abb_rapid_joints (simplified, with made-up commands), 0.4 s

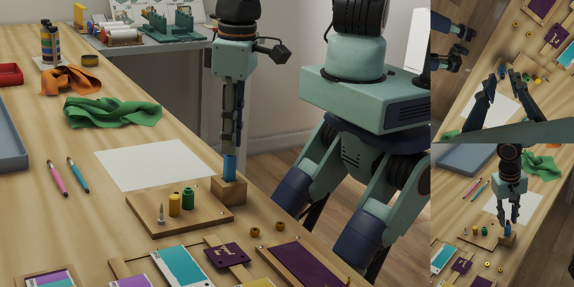R joints -35 23 -19 112 10 47 56, 448 145 126, 0 0 -100, 71 70 0, 30. Torso joints 326. Camera 963 935 520, -48 -78 -39, -86 51 4
MoveAbsJ [-35.1,22.6,-19.1,112.0,10.0,46.8,56.1], v10, fine, tool0;
g_MoveTo 30.1;
Set_torso [325.6];

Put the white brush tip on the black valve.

MoveAbsJ [-34.4,25.8,-19.7,103.4,10.7,52.3,59.2], v150, fine, tool0;
